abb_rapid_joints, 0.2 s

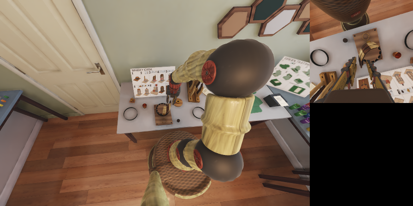R joints 9 -7 36 115 -1 36 -166, 425 -66 212, 0 -1 -100, 39 92 -1, 34. Torso joints 271. Base. Camera 39 173 945, 48 -13 -87, -26 -97 0
MoveAbsJ [9.3,-6.9,36.0,114.7,-1.0,35.8,-165.6], vmax, fine, tool0;
g_MoveTo 34.0;
Set_torso [270.7];
Set_base [0.0,0.0,0.0];

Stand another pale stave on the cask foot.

MoveAbsJ [9.3,-7.9,34.9,114.8,-1.0,37.8,-165.4], vmax, fine, tool0;
Set_base [0.0,-0.1,0.0];
